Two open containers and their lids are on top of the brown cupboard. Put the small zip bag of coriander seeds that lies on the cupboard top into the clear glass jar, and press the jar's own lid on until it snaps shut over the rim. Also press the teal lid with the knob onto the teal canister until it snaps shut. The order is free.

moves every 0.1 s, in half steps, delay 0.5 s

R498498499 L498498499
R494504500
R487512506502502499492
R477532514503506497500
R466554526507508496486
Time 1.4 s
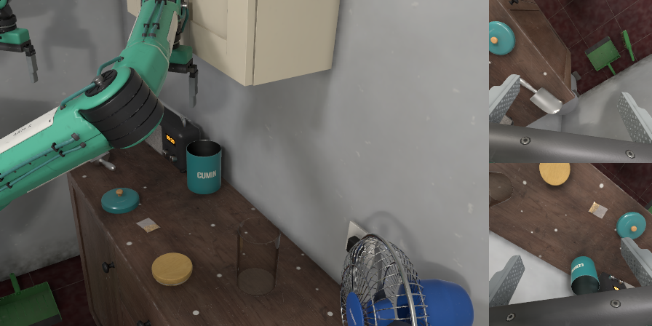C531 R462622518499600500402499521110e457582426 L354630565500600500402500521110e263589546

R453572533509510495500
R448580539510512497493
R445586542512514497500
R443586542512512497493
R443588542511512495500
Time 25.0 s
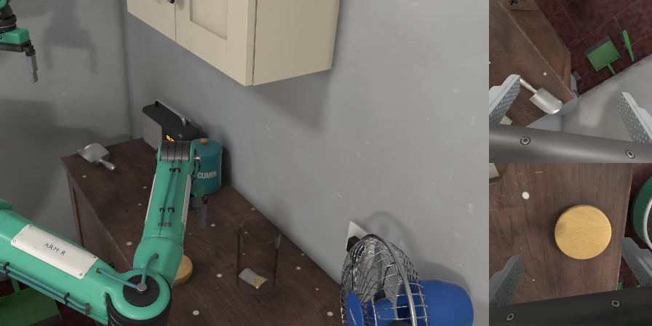C531 R469699490501600500424500435110e463658399 L354630565500600500402500521110e264589547

hold
hold
R498506499
R496516499
R494530500
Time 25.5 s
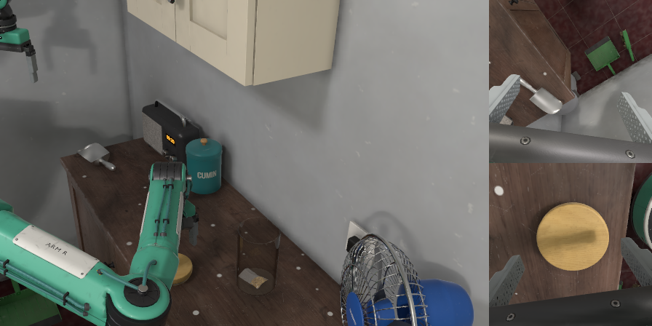C531 R465710490500600500424500435110e463660398 L354630565500600500402500521110e263589547

R494538502
R496540499e505488503
R498536499e504492507
R498528499e503494505
R498520499
R497510497
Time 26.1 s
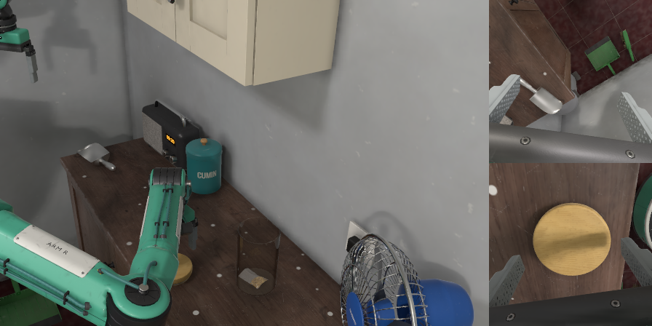C531 R464715491500600500424500435110e463660398 L354630565500600500402500521110e263589547

hold
R498498499
R498498499500500500475
hold
hold
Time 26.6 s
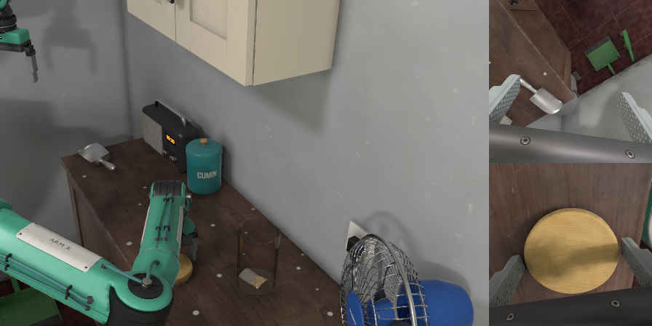C531 R464723491500600500424500435110e463659398 L354630565500600500402500521110e264589547

hold
hold
hold
R499484498
R499470498
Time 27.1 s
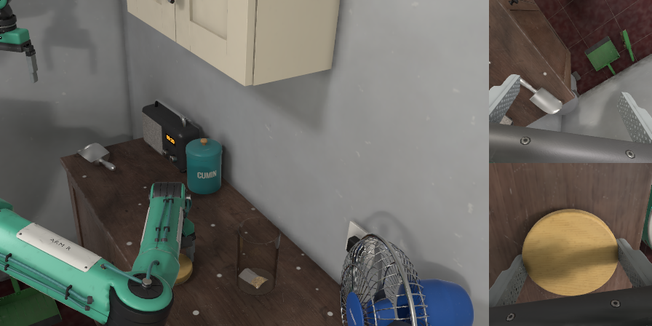C531 R464723491500600500424500435097e463659398 L354630565500600500402500521110e263589547

R506444498
R512422499
R520404497
R526396495
R530390496
R532390496e513474519
R540396495e516466521
R550402493
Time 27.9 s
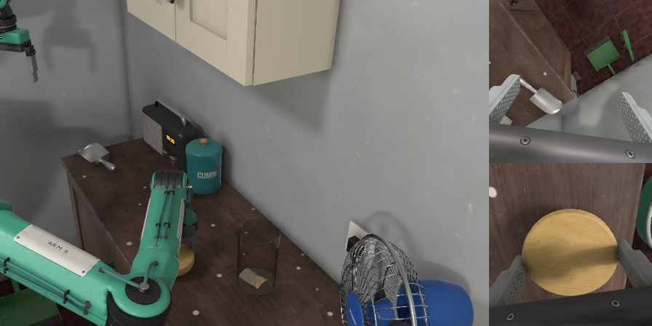C531 R466713491500600500424500435097e463660398 L354630565500600500402500521110e263589547

R566414492499500498500
R580432491
R596460489
R604486486
R607502488
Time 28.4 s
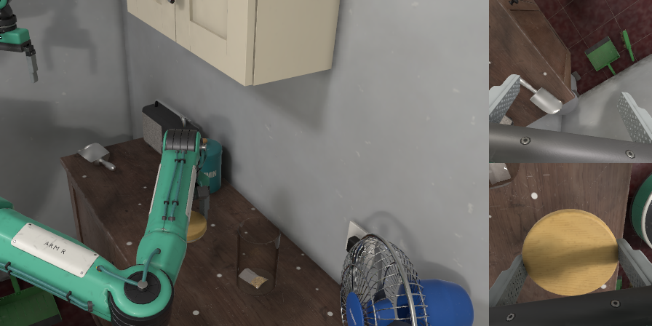C531 R474686490499600500424500434097e465656401 L354630565500600500402500521110e263589547

R605512488
R584520490
R562526492
R534528495
R512528497
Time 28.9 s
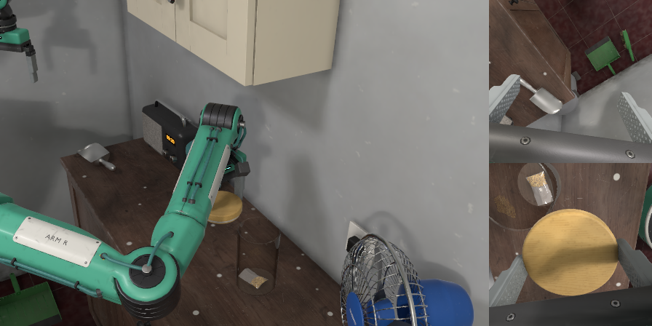C531 R496673487499600500425499434097e467651405 L354630565500600500402500521110e263589547

R499518496e498496494
hold
R498498499
hold
hold
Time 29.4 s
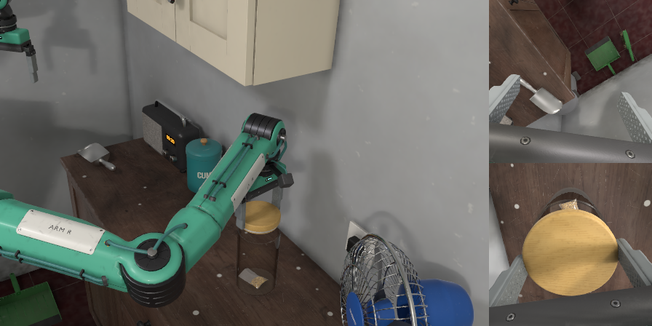C531 R516678485499600500425499434097e469646408 L354630565500600500402500521110e263589547

R497502497
R497506495
R497512495
R497514497
R498514499
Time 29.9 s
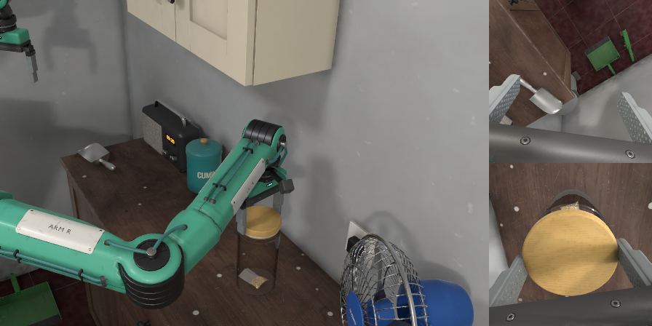C531 R516681485500600500424500434097e469646408 L354630565500600500402500521110e263589547

R498510499
hold
hold
R498502499
hold
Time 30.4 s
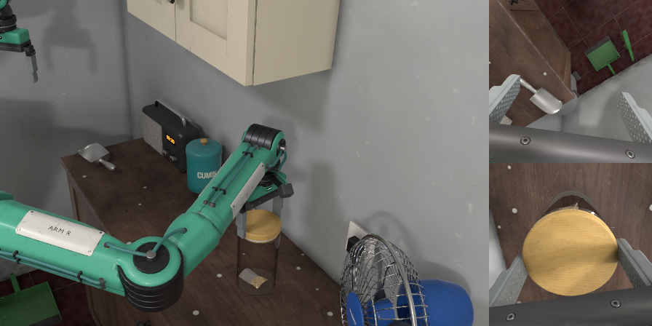C531 R516683484500600500424500435097e468647407 L354630565500600500402500521110e263589547

hold
R498508499
R498514499
R498520499
R498524499
hold
R499526498
hold
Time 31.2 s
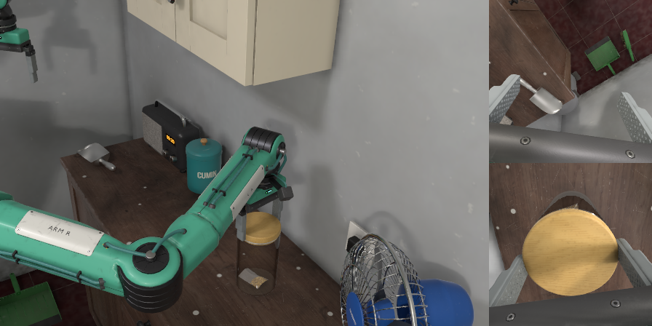C531 R516685484500600500424500434097e468648407 L354630565500600500402500521110e263589547

hold
R498520499
R499514498
R499510498
R498506499500500500513
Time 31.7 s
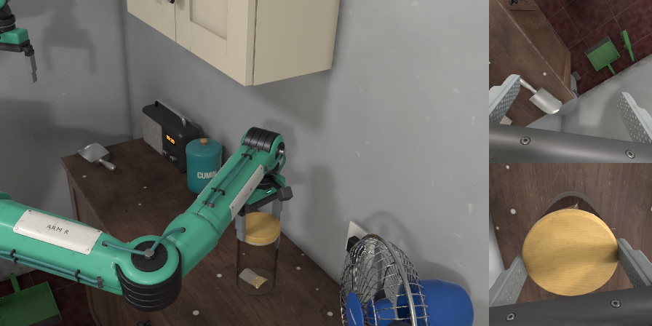C531 R516685484500600500425500434097e468647407 L354630565500600500402500521110e264590547

R498504499
hold
hold
R495494497
hold
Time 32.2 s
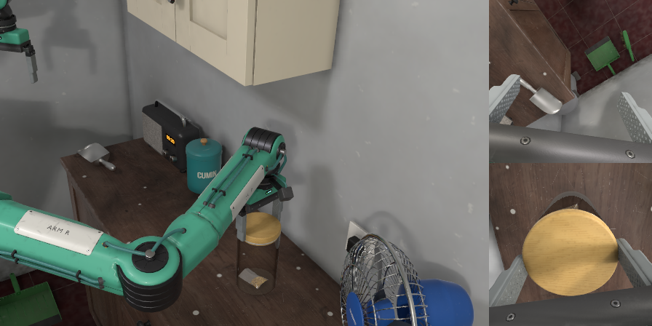C531 R516685484499600500425500434097e468647407 L354630565500600500402500521110e264590547

hold
hold
R498486499
R498472499
R495448497
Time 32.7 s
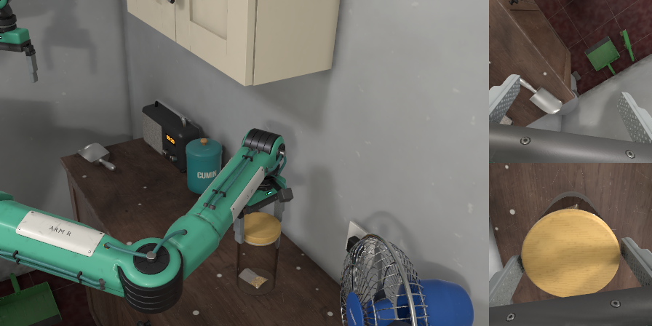C531 R516686484500600500425500434110e468648407 L354630565500600500402500521110e263589547

R493432496
R484420494
R476422488
R464440481
R452464476e495506483
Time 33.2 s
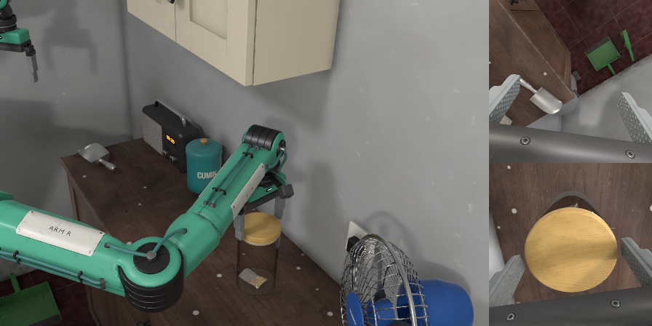C531 R516683484500600500425500434110e468648407 L354630565500600500402500521110e263589547

R443480474e491498465
R431488467e487490454
R419494460e479496439
R416498458e478500440
R424498463e480498449
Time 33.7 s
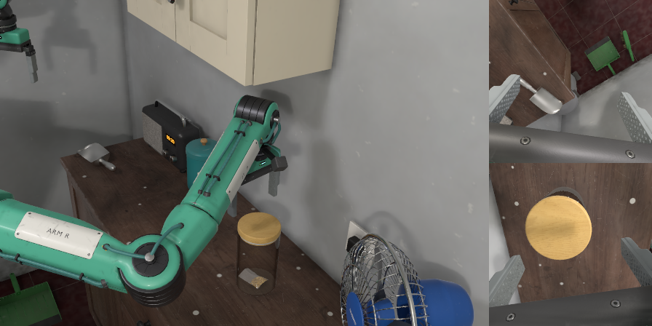C531 R510665482500600500425500434110e469647408 L354630565500600500402500521110e263589547

R441500472e487496466
R460500482e490500478
R479498491e495502491
Re499498498
hold
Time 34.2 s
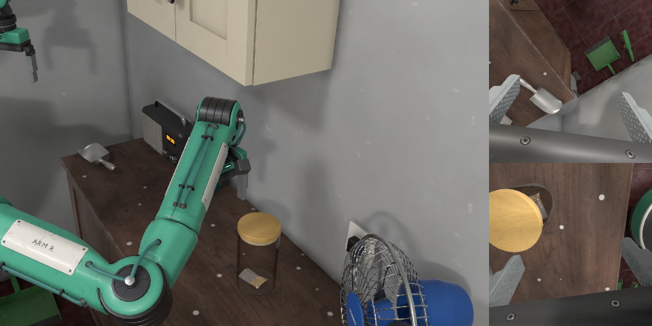C531 R492663473501600500424501434110e464647395 L354630565500600500402500521110e263589547

hold
hold
hold
hold
hold
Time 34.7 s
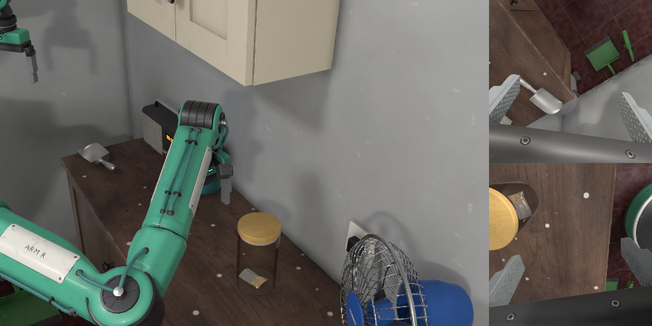C531 R485663470500600500424500435110e462647389 L354630565500600500402500521110e263589547

hold
hold
hold
hold
hold
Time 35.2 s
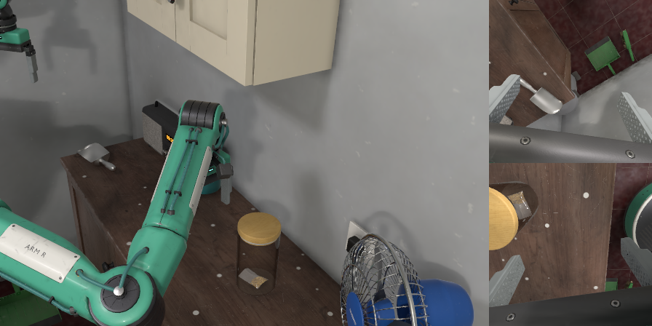C531 R485663470500600500424500434110e462647390 L354630565500600500402500521110e263589547

hold
hold
hold
hold
hold
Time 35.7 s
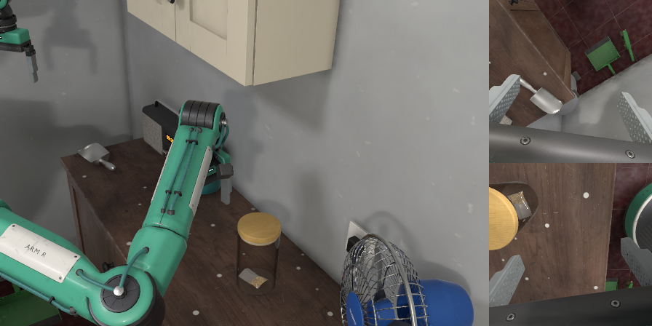C531 R485663470500600500424500434110e462647390 L354630565500600500402500521110e263589547

done
